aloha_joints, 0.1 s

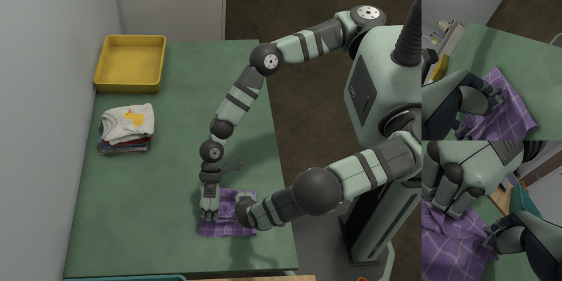R joints 88 -12 33 54 -8 -21 -72, 520 150 808, 2 10 -99, 12 99 11, 0, tips 14 34 105, 19 47 105, 2 43 106, -11 39 102. L joints 108 27 15 102 -13 -17 -108, 420 149 808, 1 0 -100, 2 100 0, 0, tips 20 -35 103, 17 -44 105, 3 -36 104, -11 -38 102. Torso joints 758. Base. Camera 551 741 1920, -3 -62 -79, -100 5 -1
[1.886, 0.476, 0.263, 1.787, -0.222, -0.305, -1.880, 0.00, 0.020, -0.035, 0.103, 0.017, -0.044, 0.105, 0.003, -0.036, 0.104, -0.011, -0.038, 0.102, 1.540, -0.214, 0.579, 0.936, -0.147, -0.368, -1.258, 0.00, 0.014, 0.034, 0.105, 0.019, 0.047, 0.105, 0.002, 0.043, 0.106, -0.011, 0.039, 0.102, 0.758, 0.000, 0.000, 0.000]

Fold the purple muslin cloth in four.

[1.879, 0.463, 0.273, 1.790, -0.219, -0.290, -1.870, 0.00, 0.017, -0.060, 0.088, 0.016, -0.026, 0.096, 0.005, -0.029, 0.100, -0.011, -0.038, 0.102, 1.540, -0.214, 0.574, 0.936, -0.142, -0.372, -1.258, 0.00, 0.017, 0.066, 0.086, 0.016, 0.031, 0.097, 0.004, 0.033, 0.100, -0.011, 0.040, 0.102, 0.758, 0.000, 0.000, 0.000]
